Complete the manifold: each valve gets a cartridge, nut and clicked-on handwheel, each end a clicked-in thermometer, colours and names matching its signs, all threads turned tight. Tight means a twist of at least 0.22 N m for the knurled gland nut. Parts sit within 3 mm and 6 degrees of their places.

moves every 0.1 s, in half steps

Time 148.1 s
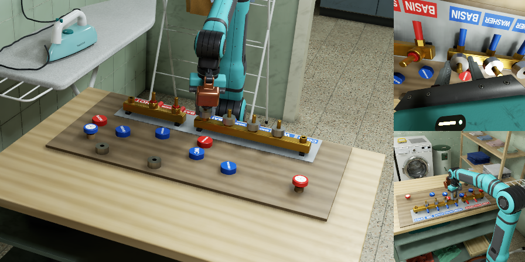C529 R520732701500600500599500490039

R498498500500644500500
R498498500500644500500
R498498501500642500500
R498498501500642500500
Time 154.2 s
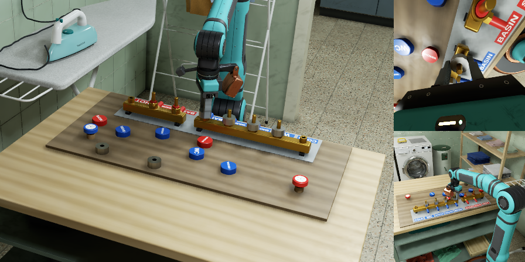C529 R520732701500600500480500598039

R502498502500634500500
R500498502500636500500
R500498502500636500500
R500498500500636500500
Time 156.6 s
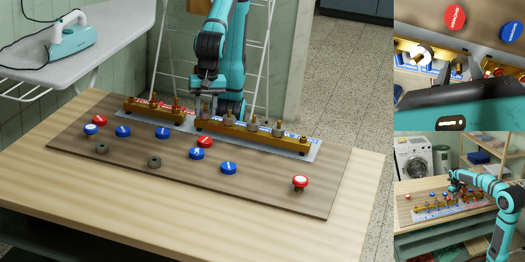C529 R520732701500600500400500494039

hold
hold
hold
hold
R498496502500500500510
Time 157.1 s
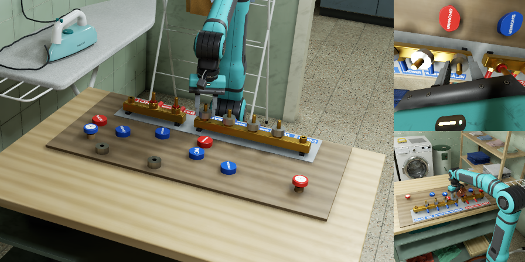C529 R520732701500600500400500501039

hold
hold
R500498502
R500498502500492502500
R500498502500454502500
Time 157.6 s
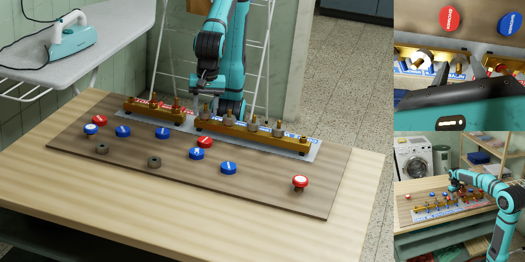C529 R520732701500600500400500500049

R500498502500408500500
R500498502500376500500
R502498502500362500500
R501498503500358500500
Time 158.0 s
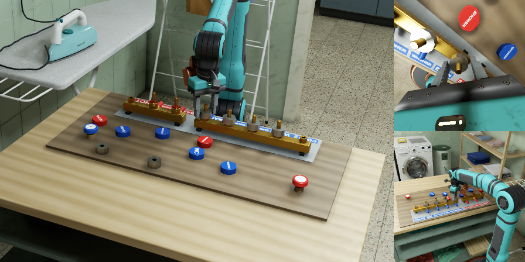C529 R520732701500600500413500451049

R500498503500358500500
R500498503500358500500
R501498502498358501500
R501498502498358501500
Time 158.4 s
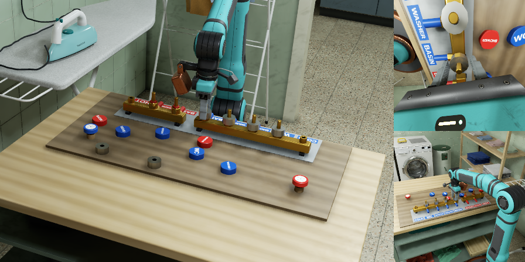C529 R520732701500600500488500401049

R500498502498358500500
R500498502500358500500
R499498502500358500500
R501496503500358500500
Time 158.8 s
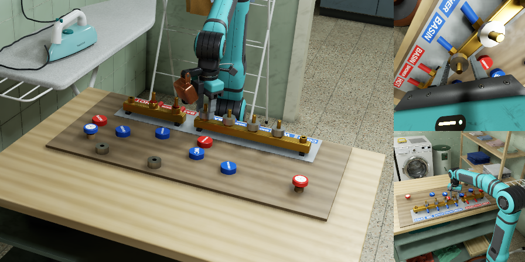C529 R520732701500600500566500425049

R500496503500358500500
R500496503500358500500
R499498503500360500500
R500498502500360500500
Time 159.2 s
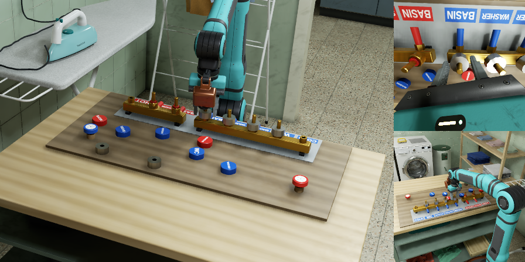C529 R520732701500600500600500499049

R500498502500358500500
R500498502500358500500
R499498502501366498500
R499498502501404498500
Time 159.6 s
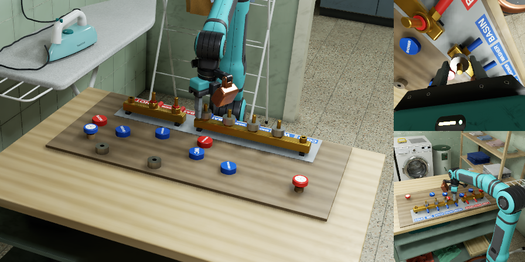C529 R520732701499600500575501566049

hold
R501498502
R501498502500498500460
R501498502498500501460
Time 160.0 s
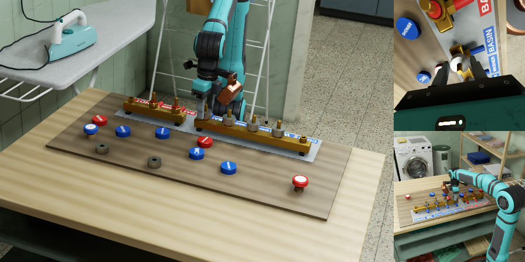C529 R520732701500600500551500586040

R501498502498500501460
hold
R500498500498508501500
R500498500498546501500
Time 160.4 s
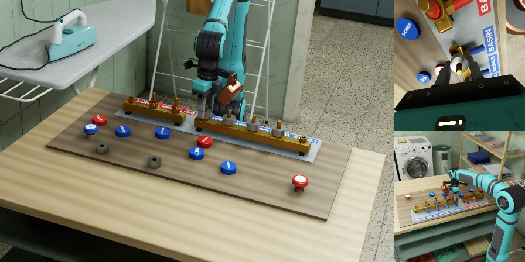C529 R520732701500600500553500585039

R500498500498592501500
R500498500498626501500
R500498500499640501500
R500498500499642502500
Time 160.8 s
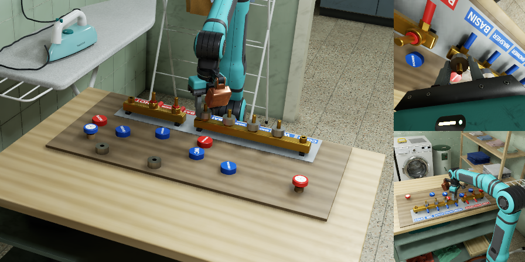C529 R520732701500600500595500531039

R500498500499642502500
R500498500500642502500
R498498500500644502500
R498498500500644500500
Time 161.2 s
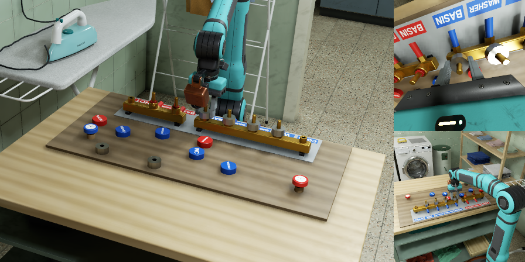C529 R520732701500600500587500450039

R498498501500644500500
R498498501500644500500
R499498501500644500500
R499498502500644500500
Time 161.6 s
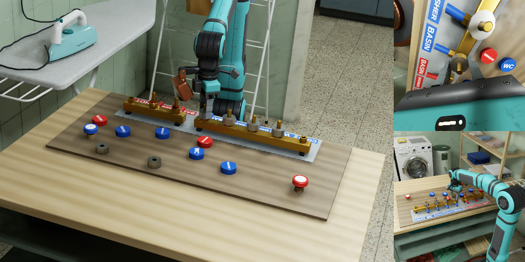C529 R520733701500600500521500402039

R499498502500642500500
R498498502500642500500
R498498502500644500500
R498498501500644500500
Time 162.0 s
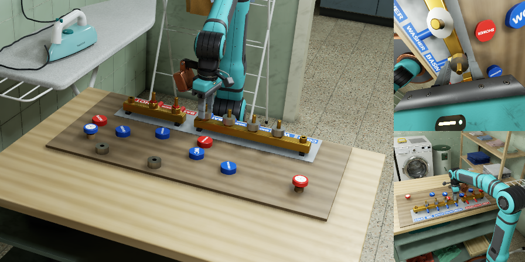C529 R520733701500600500441500419039

R498498501500644500500
R499498501500644500500
R499498502500636500500
R499498502500596500500
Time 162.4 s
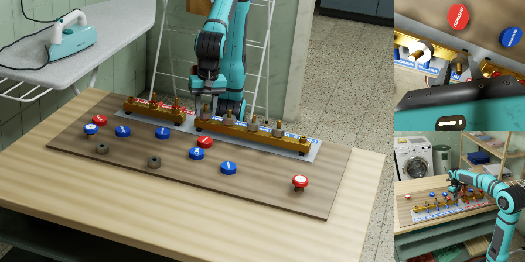C529 R520733701500600500401500487039

R500498502500552500500
hold
hold
hold
hold
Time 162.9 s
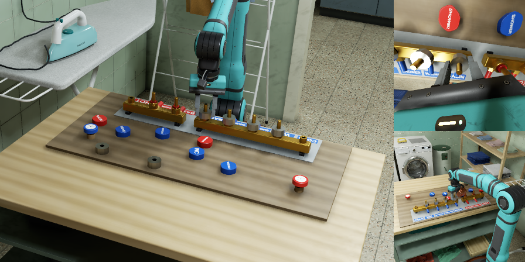C529 R520733701500600500400500501039

R498498502500500500510
hold
hold
hold
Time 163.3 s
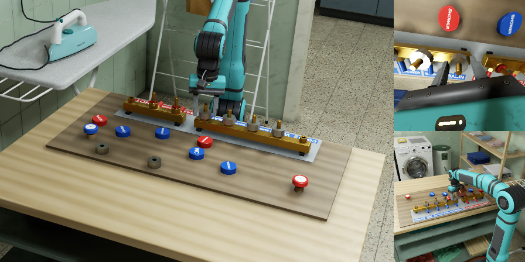C529 R520733701500600500400500501049

R502496502500476500500
R502498502500430500500
R500498502500390500500
R500498502500366500500
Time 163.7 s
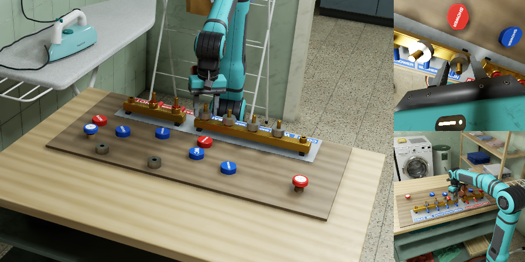C529 R520733701500600500405500470049

R499498502500360500500
R501498503500358500500
R500498503500358500500
R501498502500358500500
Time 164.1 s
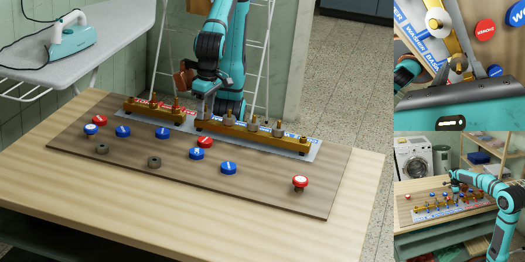C529 R520733701500600500458500409049

R501496502500358500500
R500496502500358500500
R500498502498358500500
R500498502498358500500
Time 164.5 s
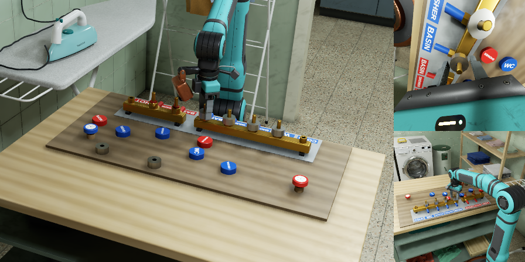C529 R520733701500600501530500405049

R499498502498360499500
R500498503500360500500
R500498503500358500500
R501498502500358500500
